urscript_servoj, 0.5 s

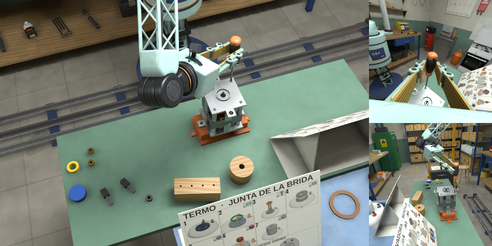R joints 17 56 74 38 107 28, 770 -17 361, -50 77 -39, 83 56 4, 33. Torso joints 235. Base. Camera 1534 -377 1286, -52 14 -85, 30 95 -3
servoj([0.2963, 0.9847, 1.2958, 0.6635, 1.8592, 0.4914])
rq_move(207)
set_torso([0.235])
set_base([0.000, 0.000, 0.0000])

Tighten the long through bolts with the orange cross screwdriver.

servoj([0.2961, 0.9896, 1.2945, 0.6622, 1.8548, 0.4895])
rq_move(254)
set_base([0.000, 0.000, -0.0001])
